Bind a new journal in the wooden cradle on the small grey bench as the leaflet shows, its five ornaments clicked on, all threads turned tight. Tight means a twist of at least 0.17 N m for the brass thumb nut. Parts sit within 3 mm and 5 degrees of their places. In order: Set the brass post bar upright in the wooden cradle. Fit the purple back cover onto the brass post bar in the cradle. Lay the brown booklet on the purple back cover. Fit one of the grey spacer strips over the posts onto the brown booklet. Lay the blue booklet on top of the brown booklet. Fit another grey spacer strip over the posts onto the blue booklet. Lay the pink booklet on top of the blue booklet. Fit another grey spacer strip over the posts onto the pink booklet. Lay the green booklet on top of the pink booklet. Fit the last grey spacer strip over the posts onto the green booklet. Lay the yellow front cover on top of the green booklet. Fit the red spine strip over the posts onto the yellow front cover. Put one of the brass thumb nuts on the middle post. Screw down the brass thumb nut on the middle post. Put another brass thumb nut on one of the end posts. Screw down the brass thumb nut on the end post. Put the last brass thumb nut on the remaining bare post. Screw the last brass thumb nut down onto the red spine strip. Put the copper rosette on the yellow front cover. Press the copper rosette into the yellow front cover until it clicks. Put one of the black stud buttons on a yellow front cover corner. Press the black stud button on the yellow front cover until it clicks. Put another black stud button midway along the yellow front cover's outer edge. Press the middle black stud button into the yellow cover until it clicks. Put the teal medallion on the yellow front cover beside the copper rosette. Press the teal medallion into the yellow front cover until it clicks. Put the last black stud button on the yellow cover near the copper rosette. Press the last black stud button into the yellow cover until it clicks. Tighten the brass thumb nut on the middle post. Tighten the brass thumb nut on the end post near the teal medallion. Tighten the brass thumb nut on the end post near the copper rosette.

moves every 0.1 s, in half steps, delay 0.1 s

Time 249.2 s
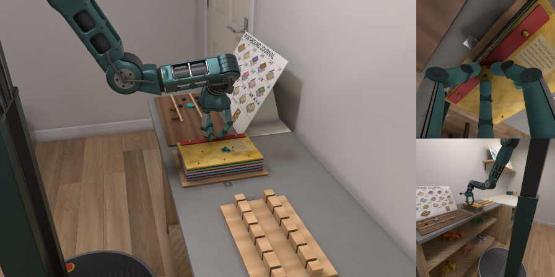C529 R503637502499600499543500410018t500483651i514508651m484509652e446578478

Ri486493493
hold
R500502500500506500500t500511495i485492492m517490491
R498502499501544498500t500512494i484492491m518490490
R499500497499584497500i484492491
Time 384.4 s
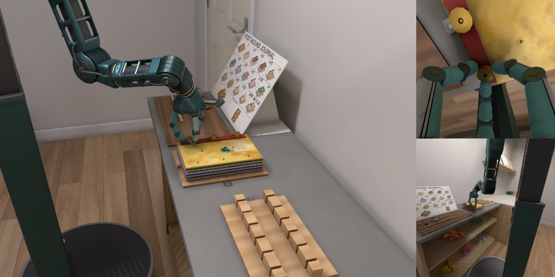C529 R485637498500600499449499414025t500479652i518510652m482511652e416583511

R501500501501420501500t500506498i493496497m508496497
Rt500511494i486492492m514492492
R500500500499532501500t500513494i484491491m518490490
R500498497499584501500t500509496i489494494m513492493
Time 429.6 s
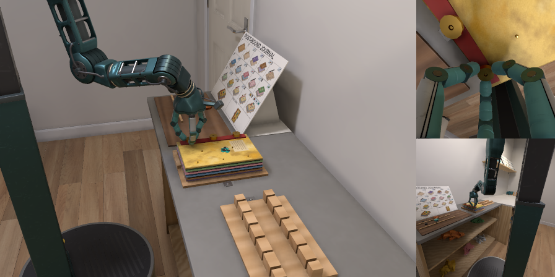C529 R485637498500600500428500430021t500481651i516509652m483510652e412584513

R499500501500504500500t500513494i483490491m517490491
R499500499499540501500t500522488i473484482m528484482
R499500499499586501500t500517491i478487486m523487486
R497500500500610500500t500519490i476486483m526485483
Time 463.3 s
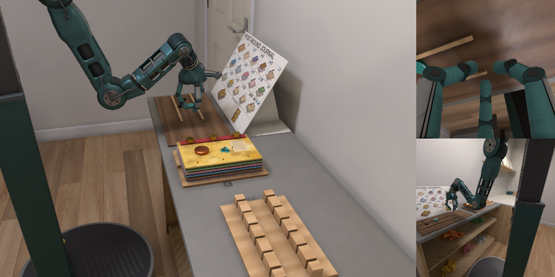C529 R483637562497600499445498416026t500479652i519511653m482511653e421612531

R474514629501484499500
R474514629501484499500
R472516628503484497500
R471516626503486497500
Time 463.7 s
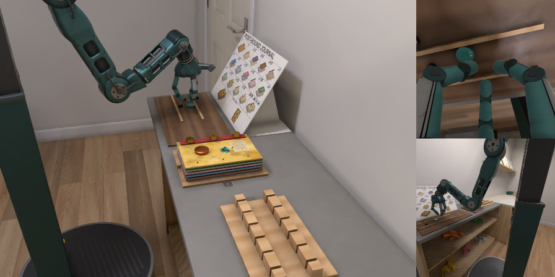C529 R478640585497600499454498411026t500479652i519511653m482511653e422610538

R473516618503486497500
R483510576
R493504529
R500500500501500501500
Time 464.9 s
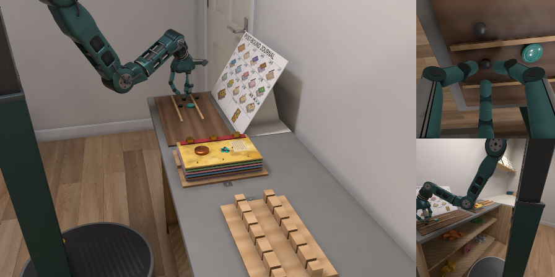C529 R473646609499600500462500407026t500478652i519511653m482511653e422608548

R501524501
hold
hold
hold
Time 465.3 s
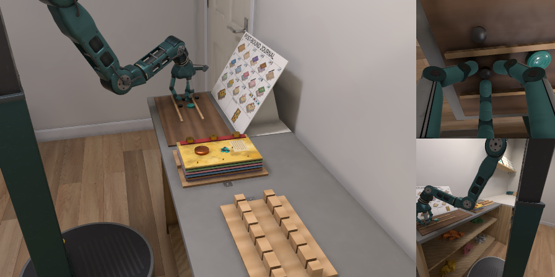C529 R474650609500600500462500407026t500479652i519511653m482511653e422608547

Rt500505500i495497500m505497500
hold
Rt500505500
Rt500505500i495497499m504498499
Rt500503499i495497498m505497498
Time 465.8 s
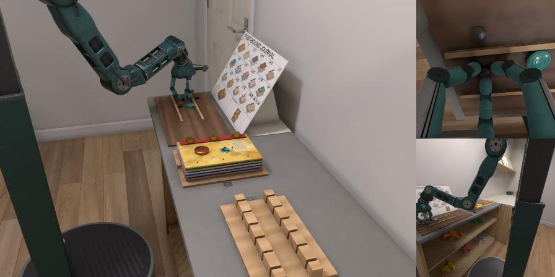C529 R474650609500600500462500407017t500483652i515509653m486508653e422608547

hold
hold
hold
R503488497
R505474491
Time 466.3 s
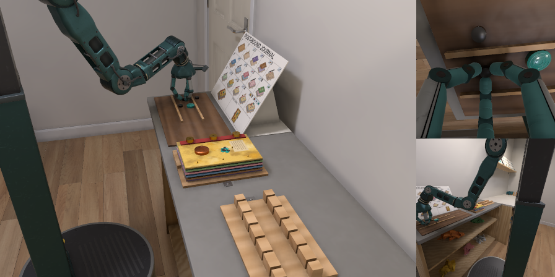C529 R474650609500600500462500407015t500484652i514508653m487508652e422608547

R514464472500502500500
R525464447499506501500
R540468418499510501500
R549472399499512501500
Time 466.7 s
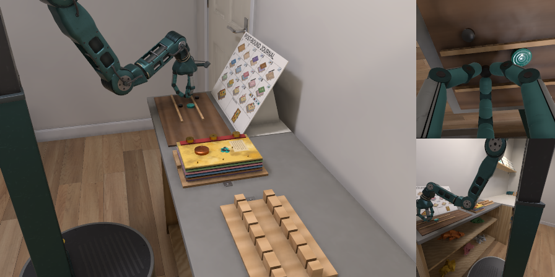C529 R476644603500600500461500408014t500484652i514508653m487508652e423608545

R553478386497512503500
R553480384497512503500
R552482383497514503500
R551484385499514501500
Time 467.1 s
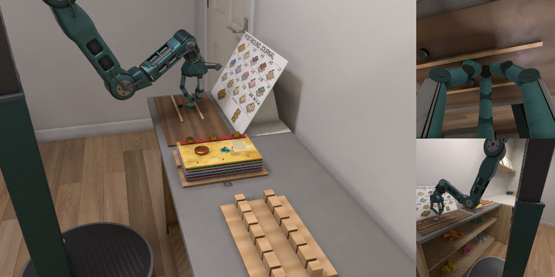C529 R487639581498600500453499412014t500484652i514508653m487508652e427609537

R552484383499514501500
R550482384499512501500
R550482384497512500500
R550482384499514499500
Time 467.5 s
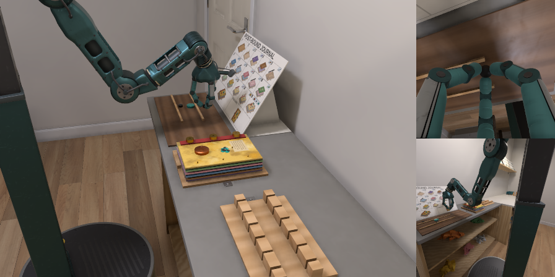C529 R497635557497600500444498417014t500484652i514508653m487508652e432607529

R548480382500514500500
R547480381500514500500
R547482381499514499500
R544484381499514499500
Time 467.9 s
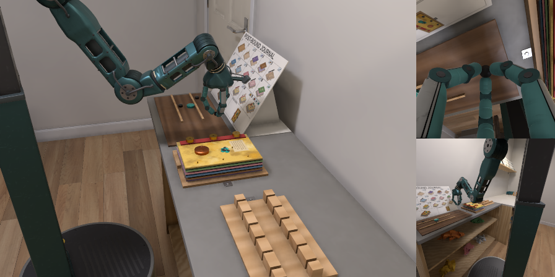C529 R507631532497600500436498423014t500484652i514508653m487508652e440604520

R542490380499514499500
R542496380499514499500
R541504379500514497500
R540510380498514496500
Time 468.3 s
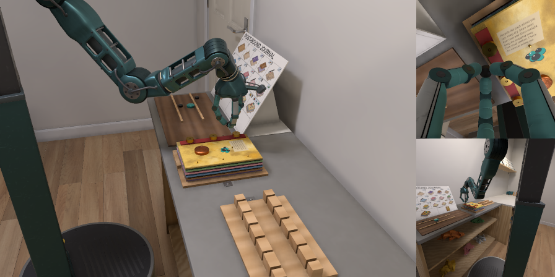C529 R517629507497600500429498430014t500484652i514508653m487508652e447598508

R538516379498514496500
R536518387498514496500
R523514429
R508506475
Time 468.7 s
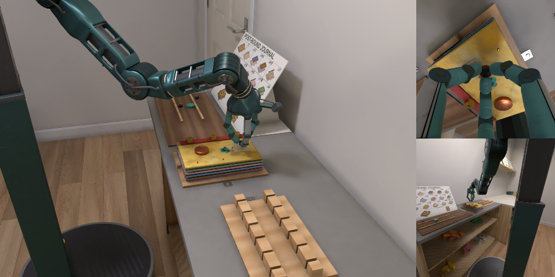C529 R525632482499600501422500437014t500484652i514508653m487508652e452590496

R500500500
hold
Rt500503499i497497498m503497498
hold
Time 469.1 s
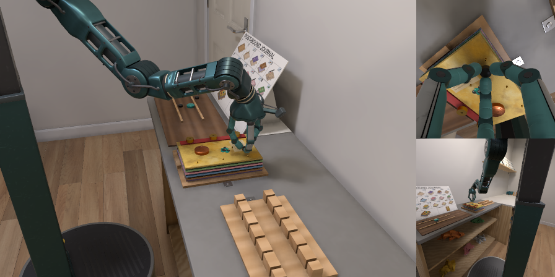C529 R526633479500600500421500438014t500484652i514508653m487508652e453588494

R504504498
R511512496
R514514496501500501500
R510514498i497497498m503497498
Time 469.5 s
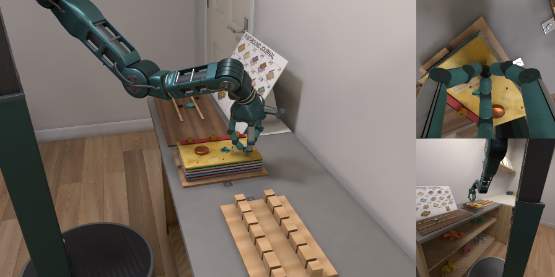C529 R527634478500600500421500438014t500485652i514508652m487508652e453588494

R504512498i497497498m503497498
R501510499i497497498m503497498
R500508500i497497499m503497499
R500508500i497497499m503497499
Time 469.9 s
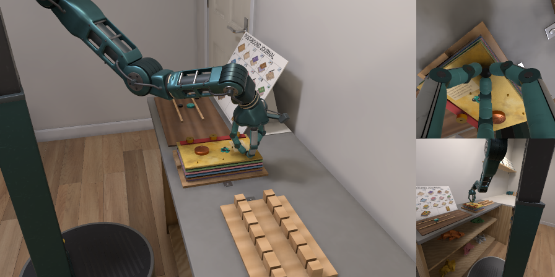C529 R528637478499600501421500438014t500485652i514508652m487508652e455586494

Ri497497499m503497499
R500502500i497497498m503497498
Ri497497498m503497498
Ri497497498m503497498
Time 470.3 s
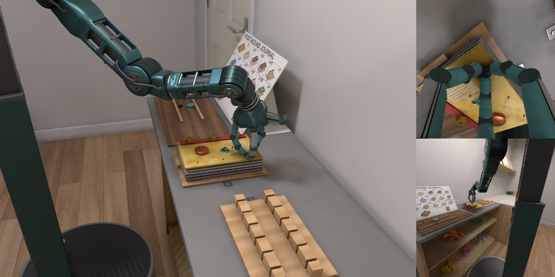C529 R528638478499600501421500438014t500485652i514508653m487508653e455586494

Ri497497498m503497498
Rt500501499i499499499m501498499
Rt500499500i500500501m500500501
Ri501500500m499500500
Rt500498500i501501500m499501500
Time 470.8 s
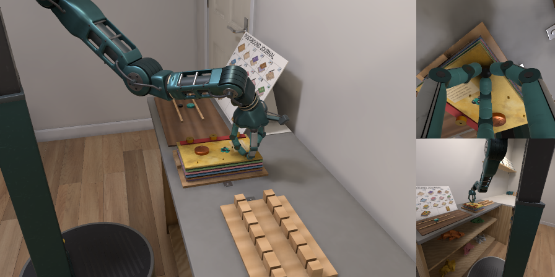C529 R528638478499600501421500438015t500484652i514508652m486508653e455586494

Rt500498500i502501499m498501499
Rt500497500i502501500m498501500
Rt500498500m498501500
Rm498501500
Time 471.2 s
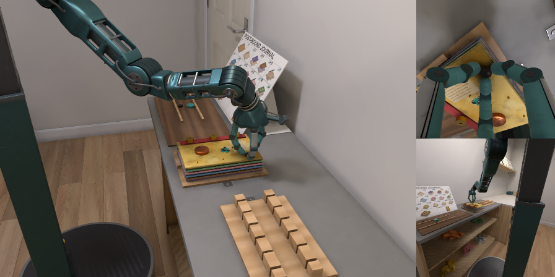C529 R528638478499600501421500438020t500482652i516509652m485509652e455586494

R500494500
R500482500499500499500
R501478499t500504500i496497500m504498500
R500486500
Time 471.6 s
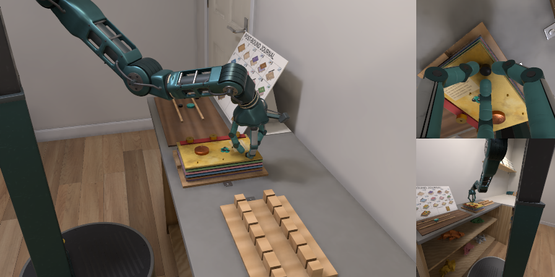C529 R528635478500600500421500438022t500481652i516509653m483510652e455586494

Rt500504500i495497500
Rt500504500i495497500m504498500
Rt500504500i495497500m504498500
Rt500504500i495497500m504498500
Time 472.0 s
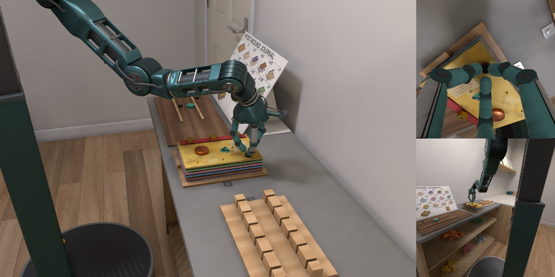C529 R528634478500600500421500438010t500486652i511506653m488507653e455586494

Rt500504500i495497500m504497500
Rt500504500i495497500m504497500
Rt500505500m505497500
Rt500505500m505497500
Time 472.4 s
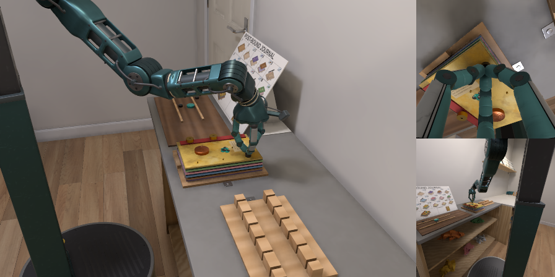C529 R528634478500600500421500438001t500490653i506504654m492505653e455586494

R500502500t500502499i495497497m504498498
R500506500t500505498i493496496m507496496
R500508500m507496496
R500510500t500505498i491495496
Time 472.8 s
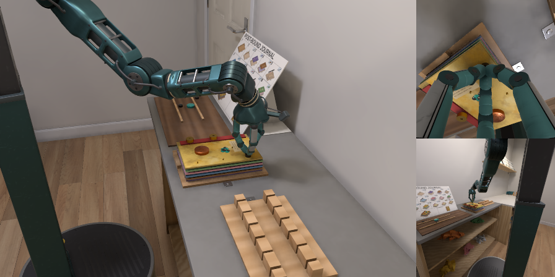C529 R528635478500600500421500438000t500492653i506504654m493504653e455586494

R500512500
R499516501
R499520501
R500522503
